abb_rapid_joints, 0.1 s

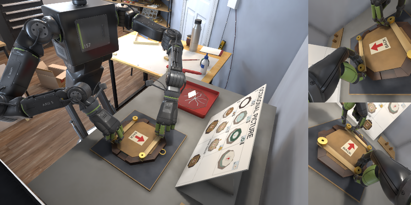R joints 27 48 -36 120 38 -75 30, 454 -201 54, -1 -1 -100, 95 30 -1, 27, tips 14 26 124, 24 67 126, 6 68 126, -10 41 57, -22 41 51. L joints 78 14 -92 65 91 -45 -17, 573 -36 54, 0 1 -100, -43 90 1, 28, tips 16 -25 124, 24 -69 125, 6 -69 125, -10 -40 61, -22 -40 55. Torso joints 461. Base. Camera 879 -453 632, -50 59 -64, 74 67 4
T_ROB_R: MoveAbsJ [27.4,47.9,-36.5,120.2,38.2,-74.5,30.5], vmax, fine, tool0;
T_ROB_R: g_MoveTo 26.6;
T_ROB_R: Set_thumb [14.2,25.8,124.0];
T_ROB_R: Set_index [23.9,66.7,125.7];
T_ROB_R: Set_middle [6.1,68.1,125.7];
T_ROB_R: Set_ring [-9.7,41.1,57.1];
T_ROB_R: Set_little [-22.0,41.2,51.2];
T_ROB_L: MoveAbsJ [77.9,14.3,-92.1,65.2,91.5,-45.2,-17.4], vmax, fine, tool0;
T_ROB_L: g_MoveTo 28.4;
T_ROB_L: Set_thumb [15.6,-25.3,124.5];
T_ROB_L: Set_index [23.9,-68.8,125.1];
T_ROB_L: Set_middle [5.7,-68.5,125.0];
T_ROB_L: Set_ring [-10.0,-40.2,61.2];
T_ROB_L: Set_little [-21.6,-39.7,55.2];
Set_torso [460.9];
Set_base [0.0,0.0,0.0];

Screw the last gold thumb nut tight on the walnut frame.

T_ROB_R: MoveAbsJ [31.4,52.8,-39.7,115.4,54.6,-64.4,9.9], vmax, fine, tool0;
T_ROB_R: g_MoveTo 27.0;
T_ROB_R: Set_thumb [14.2,25.1,124.0];
T_ROB_R: Set_index [23.9,68.0,125.7];
T_ROB_R: Set_middle [6.1,67.8,125.6];
T_ROB_R: Set_ring [-9.8,40.7,62.0];
T_ROB_R: Set_little [-21.4,40.3,55.1];
T_ROB_L: MoveAbsJ [78.3,15.9,-93.9,73.4,71.7,-44.0,15.6], vmax, fine, tool0;
T_ROB_L: g_MoveTo 28.1;
T_ROB_L: Set_thumb [14.6,-25.3,124.5];
T_ROB_L: Set_index [23.7,-69.0,125.0];
T_ROB_L: Set_middle [5.7,-67.9,125.0];
T_ROB_L: Set_ring [-10.1,-40.3,63.4];
T_ROB_L: Set_little [-21.4,-40.0,56.7];
